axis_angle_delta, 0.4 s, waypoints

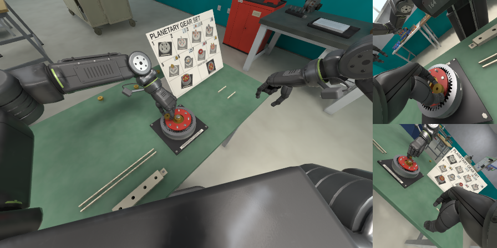R 352 -341 181, 1 0 -100, 82 58 1, 25, tips 12 13 105, 12 66 106, 5 36 62, -9 33 55, -18 33 50. L 430 -8 85, 0 0 -100, 71 71 0, 13, tips 13 -21 105, 13 -55 105, 6 -38 53, -9 -36 47, -18 -35 42. Base. Head -13 57. Camera 122 -17 486, 53 -12 -84, -22 -98 0

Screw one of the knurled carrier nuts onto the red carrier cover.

right position: 0.0 0.1 0.0; gripper: 2.5; thumb: 0.0 0.0 0.0; index: 0.0 0.0 0.0; middle: 0.0 0.1 0.0; ring: 0.0 0.0 0.0; little: 0.0 0.0 0.0
left position: 0.0 0.0 0.0; rotation: 0.00 -0.01 1.00 48.7; gripper: 1.6; thumb: 0.0 0.2 0.0; index: -0.1 -0.4 0.0; middle: 0.0 0.0 0.0; ring: 0.0 0.0 0.0; little: 0.0 0.0 0.0
base: 0.0 0.0 0.0
head: 0.2 -0.1
